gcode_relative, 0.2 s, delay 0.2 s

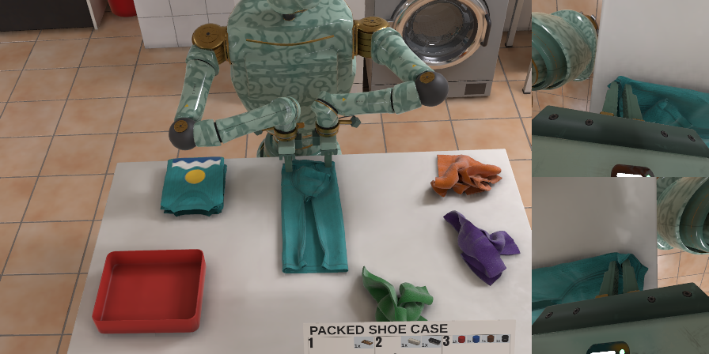R 366 -18 16, 4 1 -100, -100 -2 -4, 9. L 351 101 16, 3 0 -100, 100 3 3, 10. Base. Camera 1849 70 1455, -70 -8 -71, -3 100 -8

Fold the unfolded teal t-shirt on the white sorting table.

T1 G91 G1 X0.4 Y-0.2 Z0.1 A0.2 B-0.3 C0.0 S6.3
T2 G91 G1 X1.6 Y-0.4 Z0.1 A0.0 B0.0 C0.0 S3.9
